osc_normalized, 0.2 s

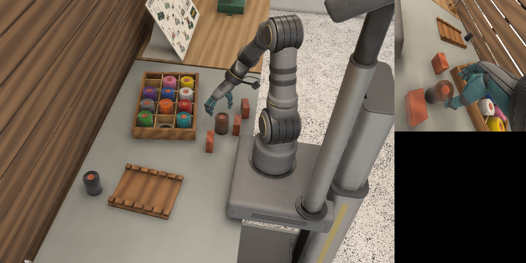R 259 -203 904, 1 0 -100, 80 60 0, 64, tips 13 1 105, 18 77 106, 3 78 106. Base. Camera 135 865 1878, 13 -69 -71, -98 -19 0

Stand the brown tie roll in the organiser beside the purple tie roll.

[-0.033, 0.009, -0.018, 0.003, -0.001, 0.089, -0.58, 0.000, 0.000, 0.000, 0.000, 0.000, 0.000, 0.000, 0.000, 0.000, 0.000, 0.000, 0.000]
